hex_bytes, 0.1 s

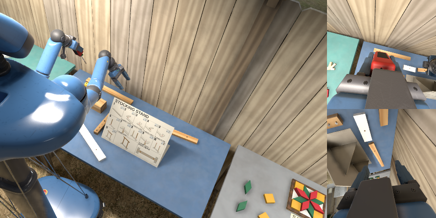R -65 1287 1234, 58 80 -16, 41 -11 91, 77. L -371 1133 1340, 28 78 57, 91 -3 -41, 46. Base. Camera 1544, 12 77 63, 99 -15 0

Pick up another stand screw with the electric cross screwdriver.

83A7EB8528008008002F47C37FD84B8008008009D5800800800
